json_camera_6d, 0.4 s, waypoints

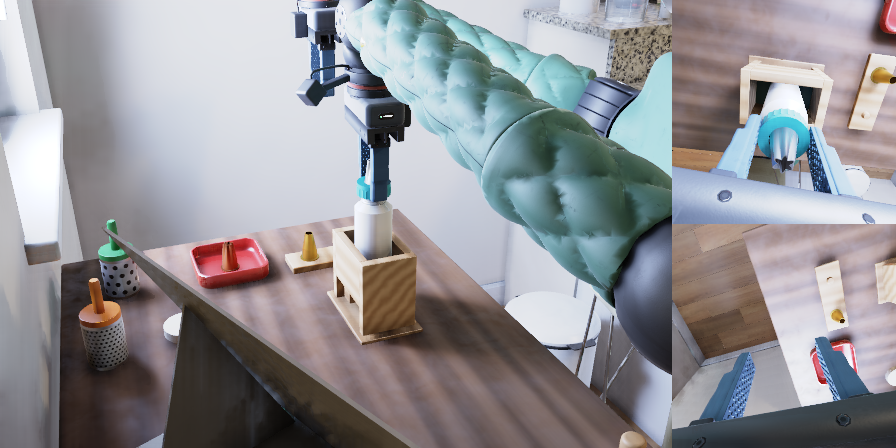R -22 -225 1123, 2 90 43, 27 40 -87, 58. L 48 -52 906, 2 90 43, -23 -41 88, 43. Camera 538, -2 -90 -43
{"right": {"position": [-0.022, -0.225, 1.123], "rotation": [0.963, -0.134, 0.235, 0.270, 0.404, -0.874], "gripper": 0.058}, "left": {"position": [0.048, -0.052, 0.906], "rotation": [-0.973, 0.117, -0.199, -0.229, -0.410, 0.883], "gripper": 0.043}}

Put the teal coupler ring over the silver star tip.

{"right": {"position": [-0.022, -0.225, 1.122], "rotation": [0.964, -0.131, 0.230, 0.264, 0.410, -0.873], "gripper": 0.058}, "left": {"position": [0.048, -0.050, 0.906], "rotation": [-0.963, -0.102, 0.249, 0.268, -0.416, 0.869], "gripper": 0.058}}
